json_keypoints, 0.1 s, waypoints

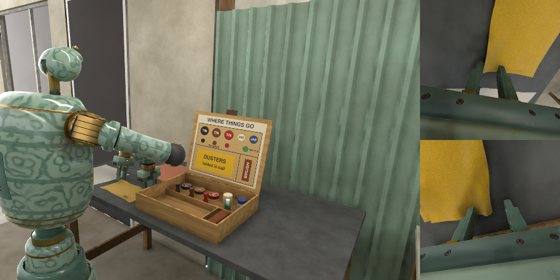R 433 -113 16, 4 -1 -100, 100 1 4, 49. L 434 127 23, -26 -1 -97, -97 -2 26, 25. Base. Camera -423 -1101 599, 78 58 -23, 60 -80 4
{"right": {"points": [428.1, -111.8, 136.0, 398.4, -113.0, 14.7, 467.3, -112.2, 17.4]}, "left": {"points": [464.8, 127.6, 138.7, 412.6, 126.3, 28.4, 455.7, 127.0, 17.0]}, "base": [0.0, 0.0, 0.000]}

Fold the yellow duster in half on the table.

{"right": {"points": [429.3, -111.8, 138.4, 398.5, -113.1, 17.4, 467.6, -112.2, 19.6]}, "left": {"points": [463.8, 127.7, 142.3, 412.8, 126.3, 31.4, 455.9, 127.0, 20.5]}, "base": [0.0, -0.1, -0.001]}
